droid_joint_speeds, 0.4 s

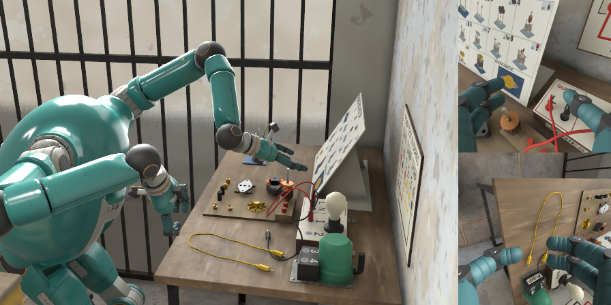R joints 39 99 3 123 -57 70 131, 410 -240 168, 12 53 -84, -6 85 53, 26, tips 0 -22 130, 12 21 130, -12 21 130. L joints 147 38 -123 101 -115 85 37, 638 146 178, 72 52 -46, 57 -82 -6, 73, tips 0 45 145, 12 -45 147, -12 -46 147. Torso joints 383. Base. Camera 777 -1304 778, -21 91 -37, 98 22 -1

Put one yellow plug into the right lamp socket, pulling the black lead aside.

[1.00, -0.61, -0.95, -0.23, -0.53, 0.28, 0.26, 0.79, 0.000, 0.000, 0.000, 0.000, 0.000, 0.000, 0.000, 0.000, 0.000, -0.03, 0.00, -0.01, -0.01, -0.01, -0.02, 0.00, 0.41, 0.000, 0.000, 0.000, 0.000, 0.000, 0.000, 0.000, 0.000, 0.000, 0.008, 0.000, 0.000, 0.000]
